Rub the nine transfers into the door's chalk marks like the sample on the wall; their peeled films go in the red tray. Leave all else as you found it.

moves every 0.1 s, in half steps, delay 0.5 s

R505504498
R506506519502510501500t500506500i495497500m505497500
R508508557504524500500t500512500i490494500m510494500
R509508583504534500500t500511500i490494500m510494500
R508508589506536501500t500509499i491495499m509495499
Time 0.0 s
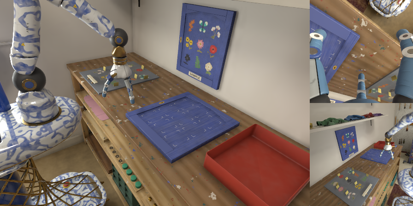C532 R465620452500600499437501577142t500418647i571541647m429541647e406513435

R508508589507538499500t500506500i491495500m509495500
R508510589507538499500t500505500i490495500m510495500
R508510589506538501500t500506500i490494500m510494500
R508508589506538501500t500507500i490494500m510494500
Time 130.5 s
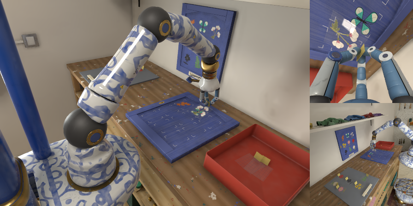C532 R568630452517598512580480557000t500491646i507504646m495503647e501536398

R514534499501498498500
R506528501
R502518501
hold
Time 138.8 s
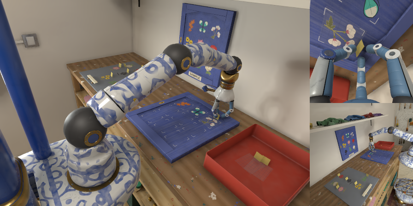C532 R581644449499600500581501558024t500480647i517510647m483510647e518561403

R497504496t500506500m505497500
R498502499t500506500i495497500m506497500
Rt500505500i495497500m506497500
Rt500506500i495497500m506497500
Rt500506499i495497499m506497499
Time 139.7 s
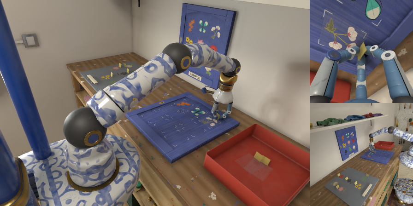C532 R580644449499600500582501557006t500489647i510506647m491505648e517560403

R497502496508498489500t500515492i484490489m518489488
R492500493514496478500t500521487i476485481m525485480
R489498492520498472500i476485480m525485479
R490498492521500470500i476485480
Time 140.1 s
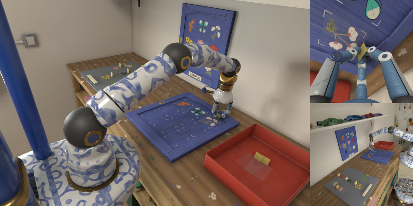C532 R580644449499600500582501557001t500490647i507505647m493504647e517560403

R492500493521500470500
R492500493521500470500
R490498492521500470500
R491498491521500470500
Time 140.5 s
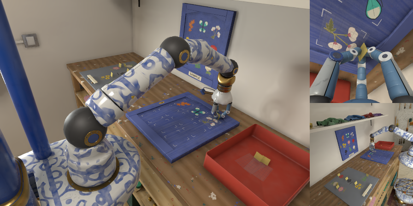C532 R579644448512599509580485558000t500493646i506505646m495504646e512549400

R490498492521500470500
R490500492521500470500
R490498492521500470500
R490500492520500472500
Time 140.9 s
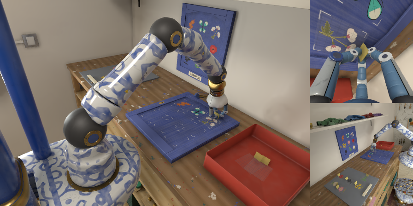C532 R579644447530593522575463555000t500493646i505505646m495505646e506538395

R496500495514500483500
hold
hold
hold
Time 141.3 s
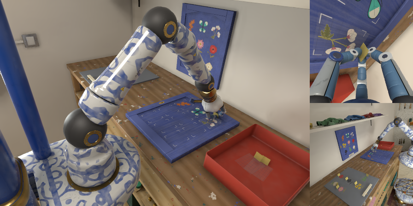C532 R577642446550579536563438547000t500494645i505505646m495505646e502533391

hold
hold
Rt500510495i487491491m513491491
Rt500499500i499500500m501500500
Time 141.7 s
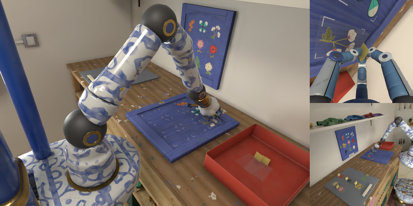C532 R576641445555573541559431543000t500494645i505505646m495505646e503533390

Ri501500500m499500500
Rt500498500i501500500m499500500
R500504500t500498500i501500499m499500499
Rt500498500i502500499m498500499
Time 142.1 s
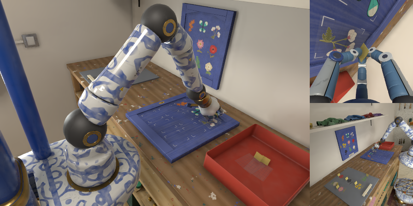C532 R576641445556572541558431543000t500494645i505505646m495505646e503533390

Rt500495500i504500499m495501499
Rt500493501i505500500m494501500
Rt500492501i505500500m494500499
Rt500493502m496499500
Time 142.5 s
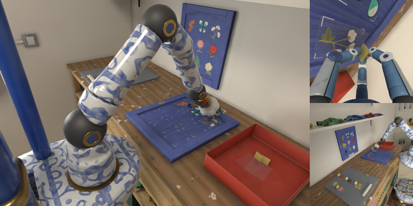C532 R576642445556572541558431543004t500491646i508508647m493507647e503533390

Ri503498500m497499500
Rt500499501i498497499m502498499
Rt500508496i488492493m513493493
Rt500516492i478487486m522488486
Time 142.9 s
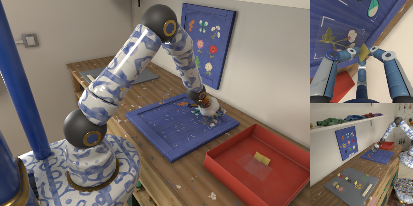C532 R576642445556572541558431543012t500487645i511508646m488508647e503533390

Rt500518490i476486483m524486483
R501502498t500510494i485490488m515490488
R504500497t500497500i499498497m502498497
R505498491499500502500t500483503i515507503m486507503
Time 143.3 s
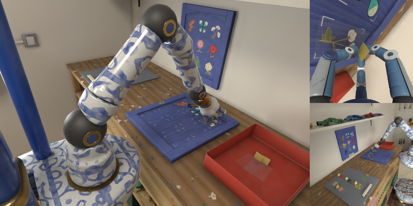C532 R576641445556572541558431543011t500487645i512507646m488507645e503533390

R504496484494498506500t500479504i520511505m480512505
R502494480492492511500t500481504i518511505
R502494483491484513500t500491502
R502494483488480514500
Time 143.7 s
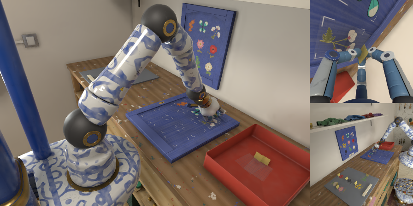C532 R576641445555572541559431543000t500491642i506504642m494503642e503533390

R501494485488478514500t500501500
R501496487487476516500m499500500
R502496488485474515500
R500496491483470514500
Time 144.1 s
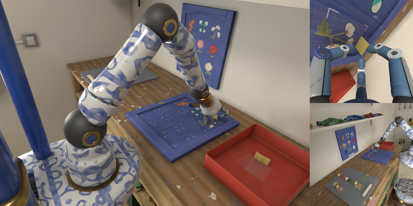C532 R577640442550577540560436548040t500470647i523513646m477514646e505531383

R498498492483470514500
R499500493488470514500
R497504496495472518500
R496506498500470521500
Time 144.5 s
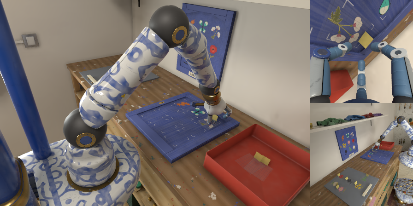C532 R577639438533586538557449565044t500470647i525515647m474515647e511533373

R496506498499470522500
R498506499501472523500
R496508503503474527500
R499512502505474528500
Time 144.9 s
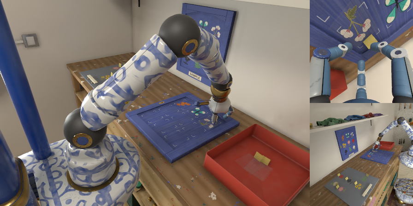C532 R576639437518592535547460579044t500470647i526515647m474515647e517538367

R498512504503474529500
R496510507502476526500
R494510511501478523500
R494510511502480522500
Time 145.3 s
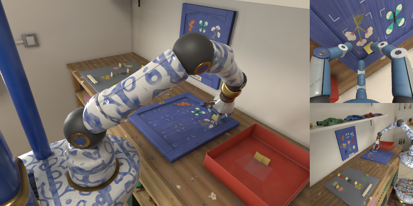C532 R574640437496593536536467588044t500470647i526515647m474515647e525548363

R495508513501480519500
R492508514495478509500
R491506516488476493500
R491504513484476480500
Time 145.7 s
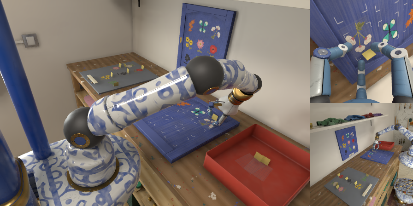C532 R573641438469588535524472593044t500470647i526515647m474515647e533562367

R493504508485482473500
R495506504486488472500
R498506504487492470500
R496508503487492470500
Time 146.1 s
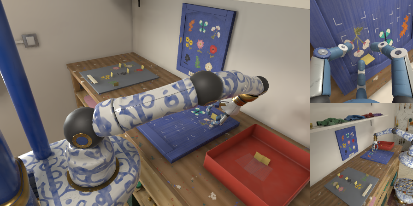C532 R571642440458586528514476596044t500470647i526515647m474515647e534571376

R496506503487492470500
R495506502486494472500
R494506503486494472500
R494506503490496476500
